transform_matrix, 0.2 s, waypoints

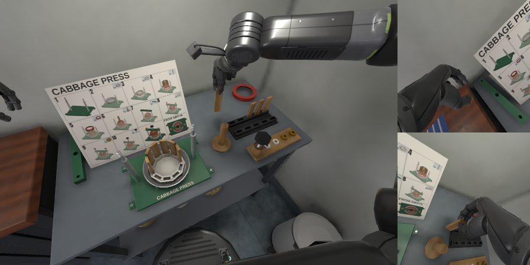R 522 -151 241, 0 0 -100, 100 -7 0, 4, tips 14 38 124, 24 56 125, 6 57 125, -10 42 56, -22 41 51. L 491 449 256, 0 0 -100, -100 -7 0, 29, tips 15 -25 124, 23 -69 125, 6 -69 125, -10 -40 66, -21 -39 60. Base. Head -9 49. Camera 90 -11 574, 61 -11 -78, -16 -99 1
right matrix: 0.074 0.997 0.002 0.522 0.997 -0.074 -0.005 -0.151 -0.005 0.003 -1.000 0.241; gripper: 0.004; thumb: 0.014 0.038 0.124; index: 0.024 0.056 0.125; middle: 0.006 0.057 0.125; ring: -0.010 0.042 0.056; little: -0.022 0.041 0.051
left matrix: 0.072 -0.997 -0.002 0.491 -0.997 -0.072 0.002 0.449 -0.002 0.002 -1.000 0.256; gripper: 0.029; thumb: 0.015 -0.025 0.124; index: 0.023 -0.069 0.125; middle: 0.006 -0.069 0.125; ring: -0.010 -0.040 0.066; little: -0.021 -0.039 0.060
base: 0.000 0.000 0.000
head: -0.159 0.855

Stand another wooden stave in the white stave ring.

right matrix: 0.178 0.984 -0.002 0.492 0.984 -0.178 0.003 -0.088 0.002 -0.002 -1.000 0.241; gripper: 0.000; thumb: 0.017 0.056 0.116; index: 0.022 0.047 0.122; middle: 0.005 0.048 0.121; little: -0.021 0.040 0.052
left matrix: 0.072 -0.997 -0.001 0.491 -0.997 -0.072 0.002 0.448 -0.002 0.001 -1.000 0.257; little: -0.021 -0.039 0.059
